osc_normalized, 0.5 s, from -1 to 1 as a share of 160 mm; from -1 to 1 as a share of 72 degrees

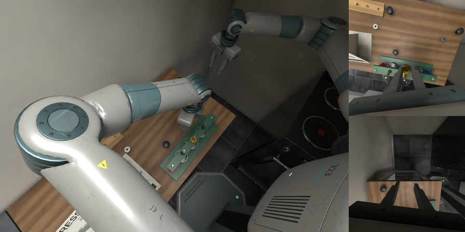R 579 -385 178, 0 0 -100, -100 7 0, 50. L 470 -39 204, 0 0 -100, 42 -91 0, 28. Base. Camera 333 211 876, 26 -33 -91, -70 -72 6

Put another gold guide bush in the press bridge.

[-0.001, -0.002, 0.000, 0.000, 0.000, 0.000, 0.22, -0.240, -0.403, -0.046, 0.000, 0.000, 0.000, 1.00, 0.000, 0.000, 0.000]
